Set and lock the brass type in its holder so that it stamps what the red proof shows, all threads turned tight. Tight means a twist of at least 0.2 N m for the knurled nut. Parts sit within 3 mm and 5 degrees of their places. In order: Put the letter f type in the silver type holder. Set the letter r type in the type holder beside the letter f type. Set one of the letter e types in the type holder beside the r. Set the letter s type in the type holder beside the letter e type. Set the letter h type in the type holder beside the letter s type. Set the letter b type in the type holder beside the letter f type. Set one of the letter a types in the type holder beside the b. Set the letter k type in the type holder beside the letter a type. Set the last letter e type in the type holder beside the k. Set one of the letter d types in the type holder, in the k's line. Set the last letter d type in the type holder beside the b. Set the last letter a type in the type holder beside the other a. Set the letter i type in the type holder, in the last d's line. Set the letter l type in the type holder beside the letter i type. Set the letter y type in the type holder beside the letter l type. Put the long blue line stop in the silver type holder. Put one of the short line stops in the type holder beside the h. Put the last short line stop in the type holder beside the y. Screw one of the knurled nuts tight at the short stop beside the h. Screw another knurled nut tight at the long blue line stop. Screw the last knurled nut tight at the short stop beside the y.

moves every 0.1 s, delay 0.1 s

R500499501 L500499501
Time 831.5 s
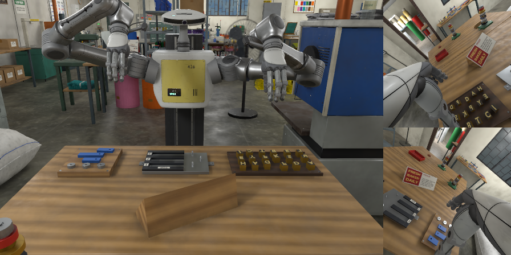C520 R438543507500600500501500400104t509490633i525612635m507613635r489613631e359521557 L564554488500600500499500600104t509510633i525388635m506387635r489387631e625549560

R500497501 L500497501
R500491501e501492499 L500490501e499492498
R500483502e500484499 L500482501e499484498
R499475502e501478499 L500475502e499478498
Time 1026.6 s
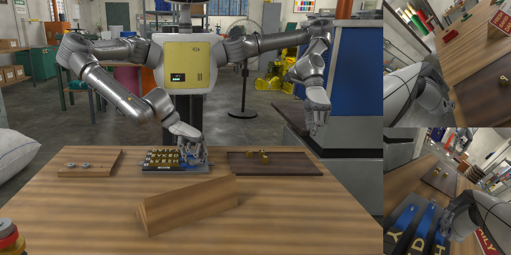C520 R500609471502600500599498487018t516535633i526568635m507568635r489547560e401523500 L604586487499600500493500600014t515471634i516427636m507453580r489457571e641509589

Rt500505498i499497499m500497499
Rt500499500i501500500m500500499
R499498501500484500500i501500500m500501500
R498497501499462501500i500501500
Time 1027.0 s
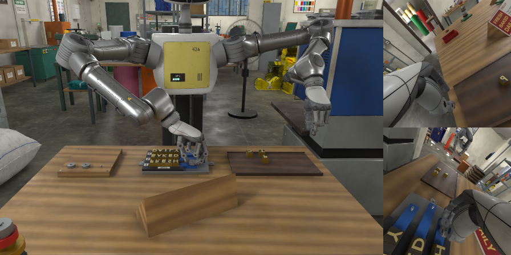C520 R500609471501600500600499496021t516533634i527569635m507570635r489547560e400526499 L604586487499600500493500600014t515471634i516427636m507453580r489457571e641509589

R498498500500449500500t500499500m500501500
R499498499500444500500t500498500i499502500m500501499
R500499500500443500500t500497500i500503500m500502499
R500499501500443500500
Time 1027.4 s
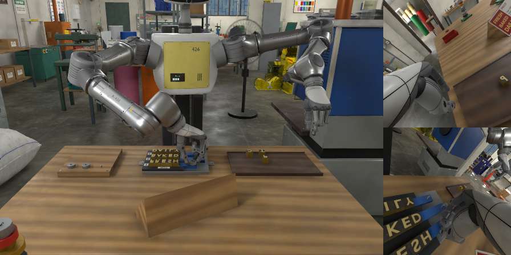C520 R499608471502600501573498568025t515531634i526572635m507572635r489547560e414538496 L604586487500600500493500600014t515471634i516427636m507453580r489457571e641509589

R500499501500442501500r500499501
R500499500499442501500t500498500r500498505
R500498500499442502500i499500500m500500501r500497507
R500498500499442502500t500498501r500498507
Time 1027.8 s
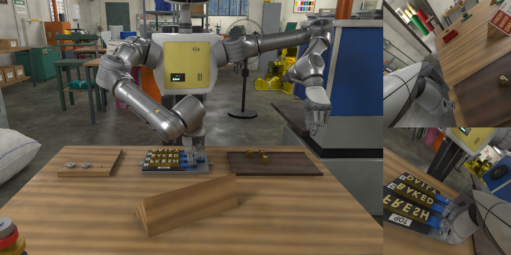C520 R500608471502600502498498600028t515529633i526573635m507573635r489544565e439538494 L604586487500600500493500600014t515471634i516427636m507453580r489457571e641509589

R500498501499442502500r500499505
R500499501498443502500r500500504e542479505
R499499500498443501500
R499498500498442501500
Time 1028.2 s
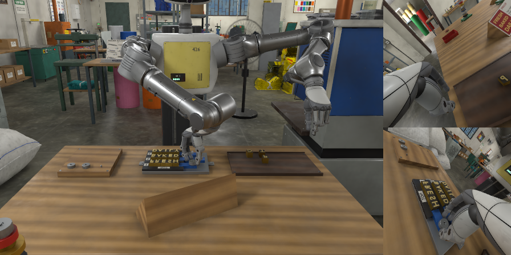C520 R500608471500600502424499565029t515528634i525573635m507573635r489544571e455530496 L604586487499600500493500600014t515471634i516427636m507453580r489457571e641509589

R498498500498442501500
R498499501498442501500
R498499501499442501500
R499498501499442501500
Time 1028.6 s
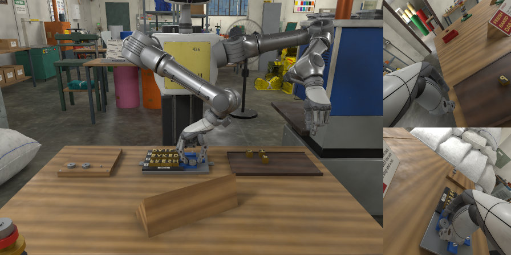C520 R500608471499600500401499486029t515528634i525573635m507573635r489544571e456517497 L604586487499600500493500600014t515471634i516427636m507453580r489457571e641509589

R499498501499443500500
R498498501500443500500
R498499502500443500500
R498498502500443499500
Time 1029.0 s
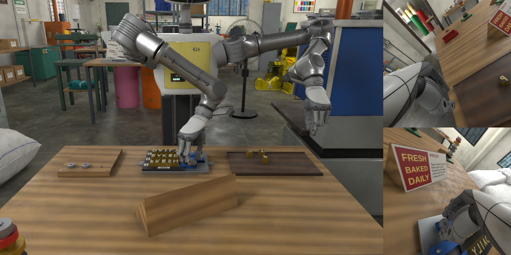C520 R500608471498600499445498416029t515528634i525573635m507573635r489544571e447505497 L604586487499600500493500600014t515471634i516427636m507453580r489457571e641509589

R498498501500443499500e464478503
R497499501500443499500
R498499501500443499500
R498499501500444499500e463488506
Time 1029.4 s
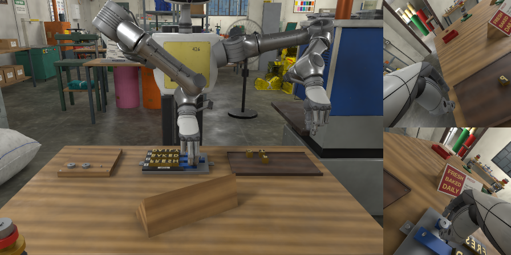C520 R500608472500600498527499404029t515528634i525573635m507573635r489544571e430497498 L604586487499600500493500600014t515471634i516427636m507453580r489457571e641509589

R497498500500458499500
R497498500500481499500
hold
hold
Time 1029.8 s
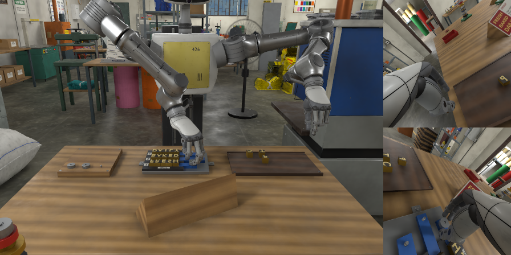C520 R500608472500600498561498421029t515528634i525573635m507573635r489544571e425494500 L604586487499600500493500600014t515471634i516427636m507453580r489457571e641509589

R499500500t500501500m500499500
R499501500t501505500i500496500m500496500
R499502500t501506500i500495500m500495500
Rt501505500i500495500m500495500
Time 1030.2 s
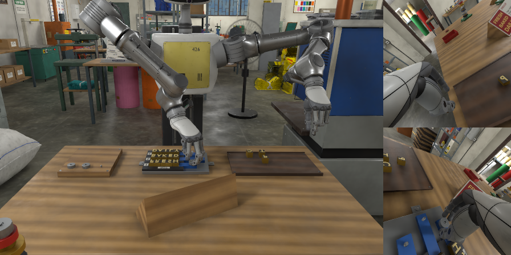C520 R500609471501600498560498420022t515532634i526571636m507570636r489544571e425495500 L604586487500600500493500600014t515471634i516427636m507453580r489457571e641509589

Rt501505500i500501500m500499500
Rt500504499i500497499m500498499
R499500502500502500500t501511496i499494498m500495497r500500497
R500500501500512500500t501515495i499491498m500492497
R500500501500525500500t501514495m500492497r500500497
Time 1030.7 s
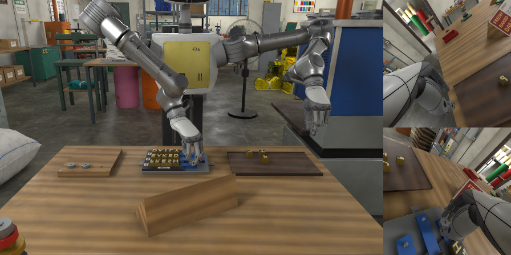C520 R500609471501600499550499414018t516534634i526569635m507568635r489544569e425496499 L604586487500600500493500600014t515471634i516427636m507453580r489457571e641509589

R500499501500541500500t501516495i498491497r500500497e523513494
R501499501500553500500t501517494i498491497m500493497r500500497
R501499500499559500500t501517494r500500497
R501499500499560500500t501518495r500501497e546520496
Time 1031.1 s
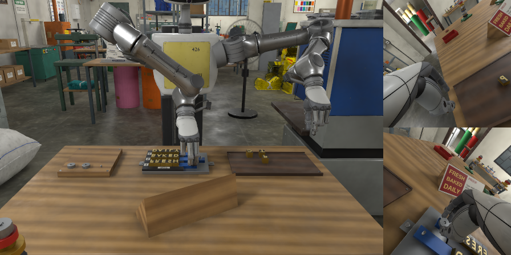C520 R500609472500600499477499403018t516534634i525569635m507567634r489544565e437502497 L604586487500600500493500600014t515471634i516427636m507453580r489457571e641509589

R501499500500561501500t501518494r500501497
R500499499500561501500t501518494r500501497
R500499499500560501500t501518494
R500499499499560500500t501518494r500501498
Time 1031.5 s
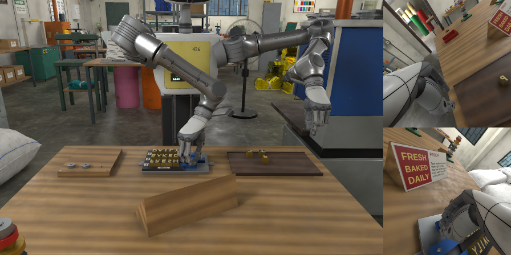C520 R500609472499600500416499446018t516533634i525568635m507567634r489545562e452512496 L604586487500600500493500600014t515471634i516427636m507453580r489457571e641509589

R499499498499560500500t501519494
R499499498500561500500t501518494r500501499
R498499498500561500500t501518494
R497499498500560500500t501518494
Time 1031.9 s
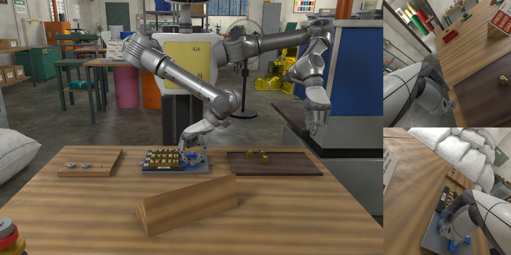C520 R501609471498600501409498541018t516534634i525569635m507567635r489546560e457526496 L604586487500600500493500600014t515471634i516427636m507453580r489457571e641509589

R497499499500560500500t501518494
R496499499500561500500t501518495
R496499499500561500500t501518495
R496499500500561500500t501518494
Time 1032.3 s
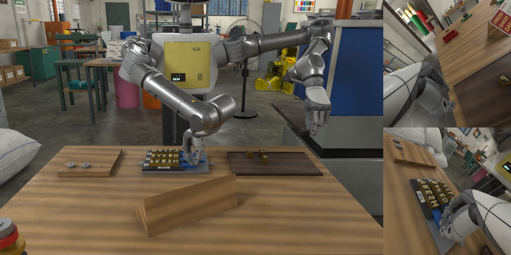C520 R501609471499600502474498596018t516534634i525569635m507567635r489546560e449537495 L604586487499600500493500600014t515471634i516427636m507453580r489457571e641509589

R495499501500560499500t501518494e450511496
R495499501500560499500t501518494m499494498
R495499502500561499500t501518494
R496499502500561499500t501518494
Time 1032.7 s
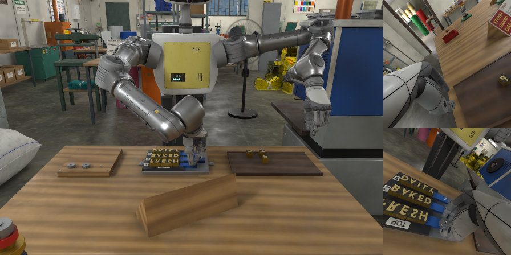C520 R500609471500600501557500582018t516534634i525569635m506568635r489546560e425539494 L604586487499600500493500600014t515471634i516427636m507453580r489457571e641509589

R496498502500561499500t501518494
R497498503500561498500t501518494
R497499503500558498500t501517494
R498499503500554498500t501517494
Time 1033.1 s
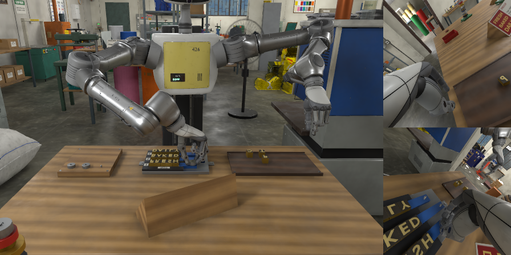C520 R500609471500600500598500520018t516535634i525570635m506568635r489546560e402534499 L604586487499600500493500600014t515471634i516427636m507453580r489457571e641509589

R499498503500537498500t500517494
R499498503500516498500t500516495
Rt500516495i499490497
R499498502t500516494
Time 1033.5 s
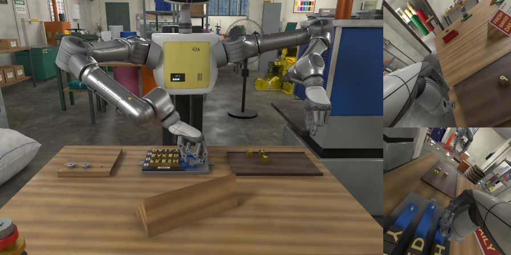C520 R500609471502600500599498487018t516535634i526570635m506568635r489546560e400525500 L604586487499600500493500600014t515471634i516427636m507453580r489457571e641509589

Rt500515496i499491498
Rt500507498i499496499m500497499
Rt500499500i499500500m500501500
R499498502500486500500i500501500
R499497501500466501500i500501500
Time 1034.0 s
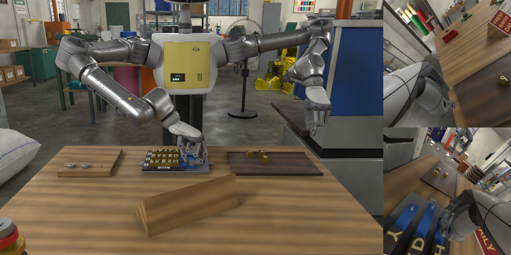C520 R500609471501600500600499501021t516533634i526571635m506570636r489546560e399528500 L604586487500600500493500600014t515471634i516427636m507453580r489457571e641509589

R498498500500452500500t500499500i500501500m500500499
R499498500501446500500t500498500i500502500m500501500
R500499500500443500500t499497500i500503500m500503500
R501499500500442500500i500502500m500503500
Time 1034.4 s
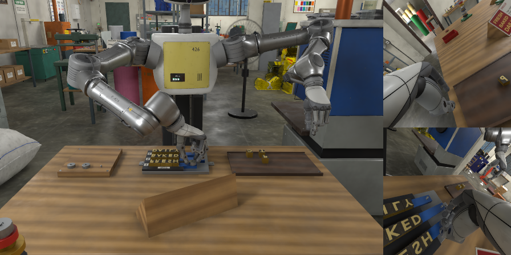C520 R499608471502600501576498565025t515531634i526573635m506572635r489546560e412540496 L604586487500600500493500600014t515471634i516427636m507453580r489457571e641509589

R500499500500443501500t500498500i500500499m500502500r500499501
R500499500499443501500t500498500i500499500m501501500r500498505
R500499500499442501500i500500501r500497507
R500499501499442502500t500498500i500501500r500498507
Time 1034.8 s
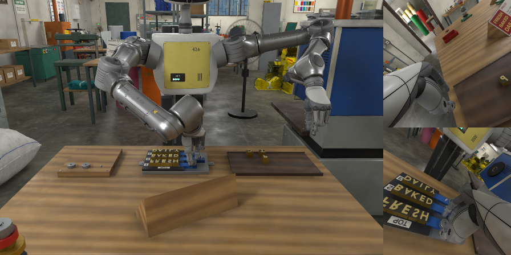C520 R500608471502600503492497600029t515529634i526573636m507574635r489543566e438539494 L604586487500600500493500600014t515471634i516427636m507453580r489457571e641509589

R500498501498442502500r500500506
R500498500498442502500
R499498500498442502500r500500502
R499499500498443501500e522473503
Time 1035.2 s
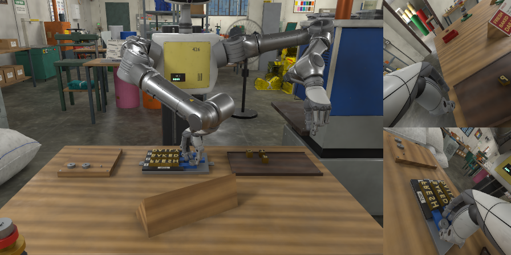C520 R500608471500600502426498568030t515528634i526574635m507574635r489544571e454532496 L604586487500600500493500600014t515471634i516427636m507453580r489457571e641509589

R499499500499443501500
R499498501499442501500
R499499501498442501500
R498498501499442500500
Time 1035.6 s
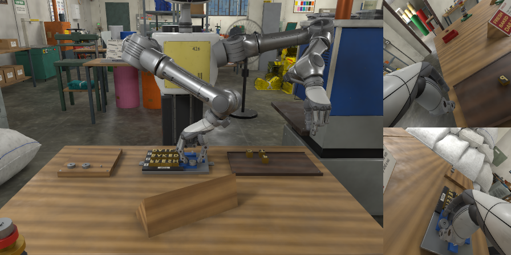C520 R500608471498600500401498490030t515528634i526574635m507574635r489543571e455519496 L604586487499600500493500600014t515471634i516427636m507453580r489457571e641509589

R498498501500443500500
R498498501500443500500
R499499502499443500500
R499499502500444500500
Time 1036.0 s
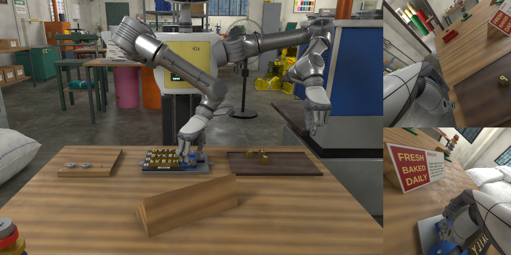C520 R500608471499600498451498413030t515528634i526574635m507574635r489543571e446507496 L604586487499600500493500600014t515471634i516427636m507453580r489457571e641509589

R498499502500444499500
R497499501500443499500e458482504
R498498501500443499500
R498498501500443499500
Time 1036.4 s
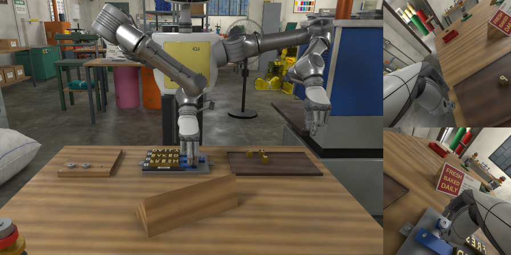C520 R500608472499600498522498403030t515528634i526574635m507574635r489543571e430499498 L604586487499600500493500600014t515471634i516427636m507453580r489457571e641509589

R497499500500454499500
R497499499500476499500
hold
hold
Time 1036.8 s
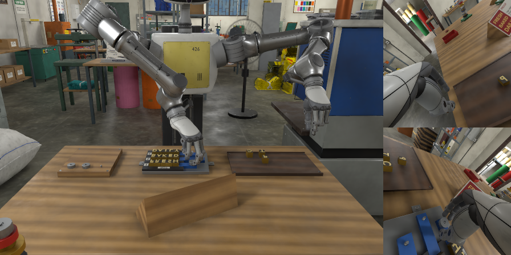C520 R500608472500600498561498421030t515528634i526574635m507574635r489543571e423496499 L604586487499600500493500600014t515471634i516427636m507453580r489457571e641509589

hold
R499500501t500502500i500498500m500497500
R499502501t501504500i500496500m500495500
Rm500495500
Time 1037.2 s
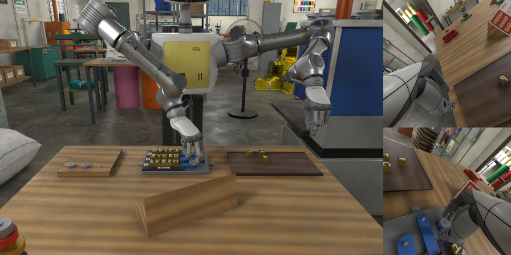C520 R500609472501600498561498420024t515530634i526571635m507570635r489543571e422497499 L604586487500600500493500600014t515471634i516427636m507453580r489457571e641509589

Rt500503500i500496500m500495500
Rt500502501i500496501m500501500
R499499501500502500500t500502501i500501501m500501500
R499499501500512500500t501504501i500502500e506504498
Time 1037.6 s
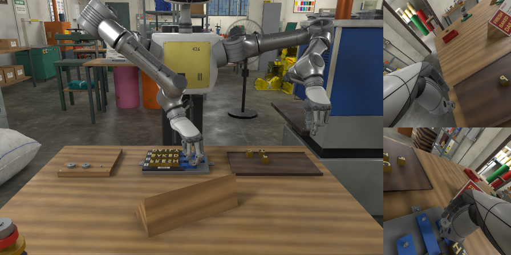C520 R500609471501600498560498420021t516532635i526570636m507570636r489543571e423497499 L604586487499600500493500600014t515471634i516427636m507453580r489457571e641509589

R499500501500525500500t500501499i499496499m500499499
R500500501500541500500t501507497i499492498m500496498r500500499e525512494
R501500501500553500500t501515495i499489497m500492497r500500497
R501499501499559500500t502520494i498488497m500491497r500500497
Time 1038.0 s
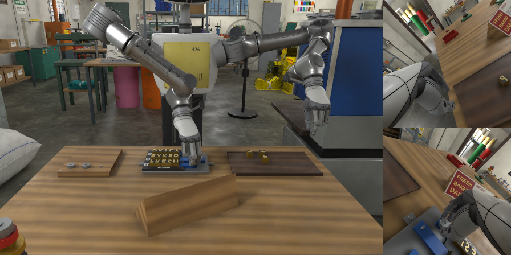C520 R500609472501600499509499400019t516533634i526568635m507568634r489543570e431502497 L604586487500600500493500600014t515471634i516427636m507453580r489457571e641509589

R500499500499560501500t502520494i498490497m500493498r500500497e547519496
R500499500500561501500t502519494r500500497
R499500500500561501500t502519494r500500497
R499500499500560501500t502519494r500501497
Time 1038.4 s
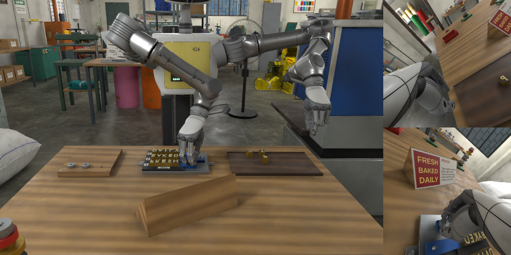C520 R500609471499600499422499438018t516534634i526567636m507568635r489543565e448510496 L604586487500600500493500600014t515471634i516427636m507453580r489457571e641509589

R499499499500560500500t502519494r500501497
R499499499500561500500t502520494r500501497
R498500499500560500500t502519493r500501497
R498500500500560501500t502519493e512525502
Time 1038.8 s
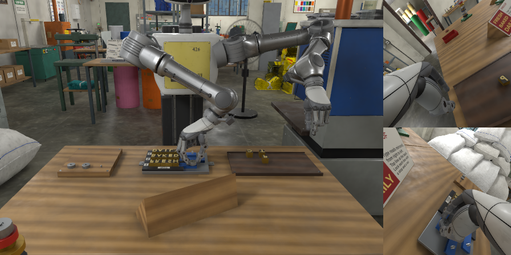C520 R501609471499600500400499510018t516534634i526567635m507568635r489545562e455524496 L604586487500600500493500600014t515471634i516427636m507453580r489457571e641509589

R497499500500560500500t502519493r500501499
R498499500499560500500t502520494r500502499
R497499500500561500500t501519494
R496499500500561499500t501519494
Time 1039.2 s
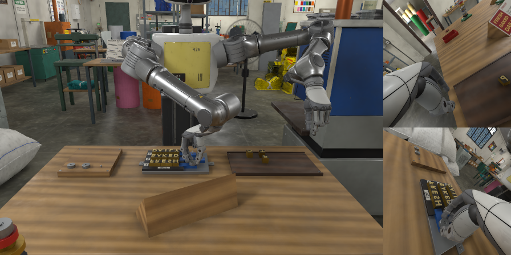C520 R501609471498600501444498583018t516534634i526567635m507568635r489547560e453533495 L604586487500600500493500600014t515471634i516427636m507453580r489457571e641509589

R496499500500560499500t501519494
R496499501500560499500t501519494
R496499501500561499500t501519494e442507499
R496499501501561499500t501519494
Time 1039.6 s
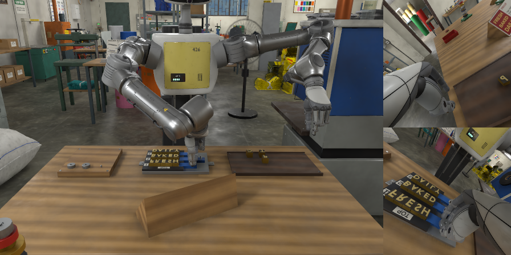C520 R500609471500600501528499596018t516534634i526567635m507568635r489547560e432538494 L604586487499600500493500600014t515471634i516427636m507453580r489457571e641509589

R496499502501561499500t501519494
R497499502500561499500t501519494
R497499502500560499500t501519494
R497499502500559498500t501518494
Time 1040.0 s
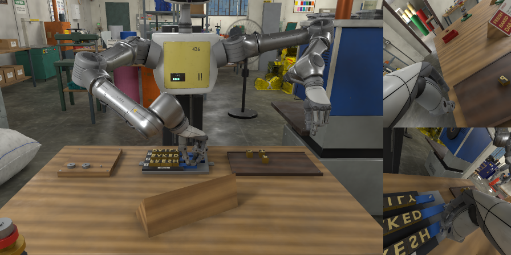C520 R500609471500600501592500540017t516535634i526568635m507568635r489547560e407535498 L604586487499600500493500600014t515471634i516427636m507453580r489457571e641509589

R498499502499555498500t501518494
R498499503499537498500t501518494
R498498502500516498500t501517494m499492497
Rt501517495i498489497
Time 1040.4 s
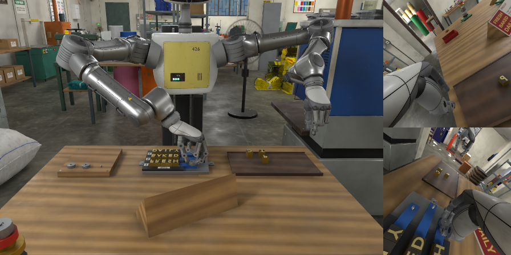C520 R500609471502600500599498487017t516535634i526568636m507569635r489547560e401523500 L604586487499600500493500600014t515471634i516427636m507453580r489457571e641509589

Rt501517495
Rt501514495i498491497m500493497
Rt500506498i499496499m500497499
R499499501500499500500t500499500i500500499m501500500
R499499501500483500500i500501500m500501500
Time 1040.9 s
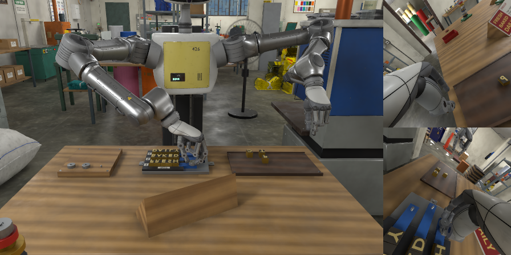C520 R500609471502600500599498487018t516535634i526569636m506569635r489547560e400523500 L604586487499600500493500600014t515471634i516427636m507453580r489457571e641509589

R499497501500462501500t500499500
R498497500500449500500i500501500m500501500
R499498500500445499500t500498500i500502500m500502500
R500500500500443500500t499496500i500504500m500504500
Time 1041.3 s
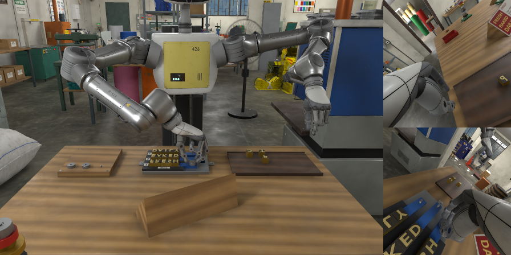C520 R499608471501600501591498542021t516533634i526570636m506571636r489547560e408537497 L604586487500600500493500600014t515471634i516427636m507453580r489457571e641509589

R501500500500442501500
R501499500500442501500t500497500m500501500r500498505
R501498500499443501500t500498500r500497507
R500499500499443501500r500497507
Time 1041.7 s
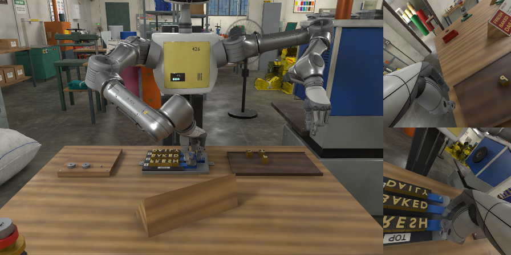C520 R500608471502600502529497596029t515529634i526574636m506574636r489545563e433539494 L604586487500600500493500600014t515471634i516427636m507453580r489457571e641509589

R500499501499442502500i499500500r500499506
R500498501499442502500
R500498500498442502500r500500503
R499498500498442501500e531475503
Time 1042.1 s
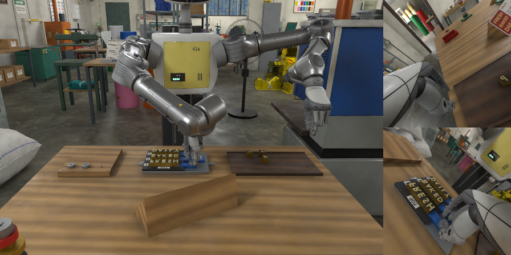C520 R500608471500600503439498579029t515528634i525574636m506574636r489544571e452533495 L604586487500600500493500600014t515471634i516427636m507453580r489457571e641509589

R499499501498442501500
R499498501498443501500
R499498500499442501500
R499499500499442501500
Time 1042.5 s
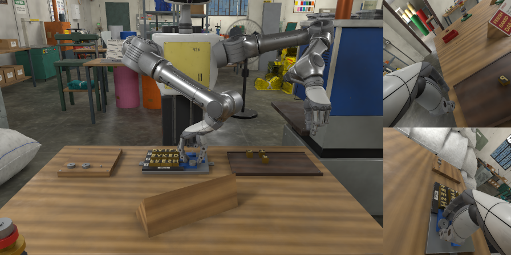C520 R500608471499600501402499518029t515528634i525574636m506574636r489543571e456521496 L604586487499600500493500600014t515471634i516427636m507453580r489457571e641509589

R499499501499443500500
R498498502499443500500
R498498502500443500500
R498498502500443500500
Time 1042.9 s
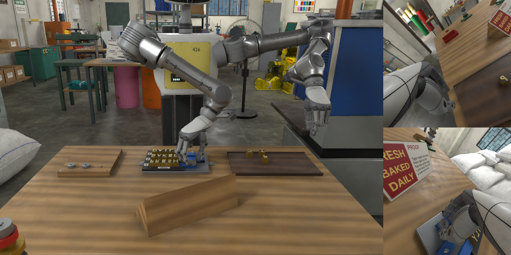C520 R500608471498600499422498437029t515528634i525574636m506574636r489543571e450508497 L604586487499600500493500600014t515471634i516427636m507453580r489457571e641509589

R498499501500444500500e469476502
R498499501500443499500
R498499501500443499500
R498499501500444499500e458488504
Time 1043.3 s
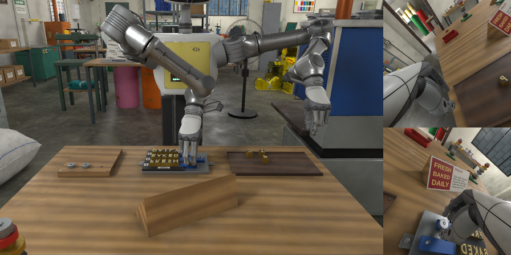C520 R500608472499600498496498400029t515528634i525574636m506574636r489543571e434499498 L604586487499600500493500600014t515471634i516427636m507453580r489457571e641509589

R497499501500444499500
R497498500500458499500
R498498500500480499500
hold
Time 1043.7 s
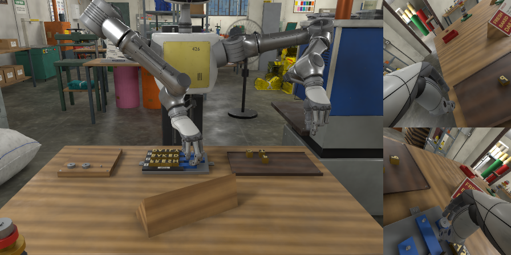C520 R500608472500600498560498420029t515528634i525574636m506574636r489543571e424495500 L603586487500600500493500600014t515471634i516427636m507453580r489457571e641509589

hold
Rt500499501i500498500m500499500
R498501500t500502501i500495500m500495500
R499503500t501504500i500494499m500494499
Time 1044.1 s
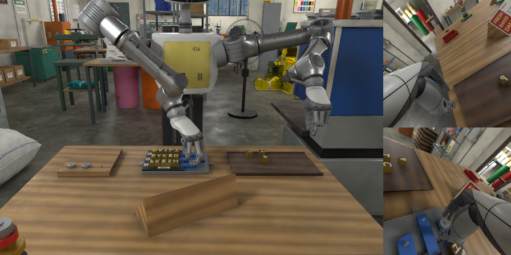C520 R500608472501600498561498421028t515528635i525572636m506572636r489543571e424495500 L604586487500600500493500600014t515471634i516427636m507453580r489457571e641509589

Rt501506500i500493500m500494500
R499501501t501506500i500499500m500498500
Rt500502500m501501500
R498500502500502500500t501506498i499495498m500497498r500500499
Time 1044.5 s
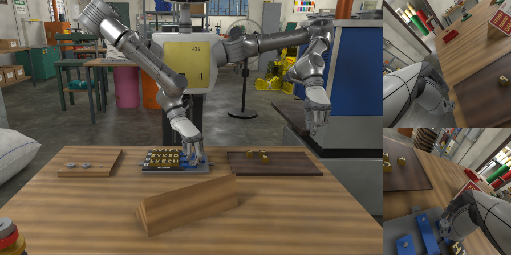C520 R500609471501600498561498421021t516533635i526570636m507569636r489543571e424496499 L604586487499600500493500600014t515471634i516427636m507453580r489457571e641509589

R499500501500512500500t501513496i499491497m500492497r500500497
R499501501500523500500t501517494i498488496m500490496e510509496
R500500501500538500500t501517495r500500497
R500500501500549500500t501516495r500500497e534514494
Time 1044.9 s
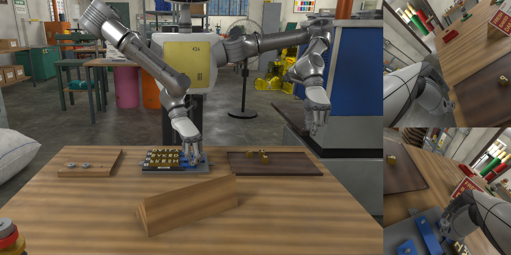C520 R500609472501600499532498405018t516534634i526568635m507568635r489544568e428499498 L604586487500600500493500600014t515471634i516427636m507453580r489457571e641509589

R500500501500555500500t501516494i499490497r500500497
R500500500500556500500t501517494m499492497r500500497
R500500500500556501500t501517494r500501497
R499500500500556501500t501517495r500501497
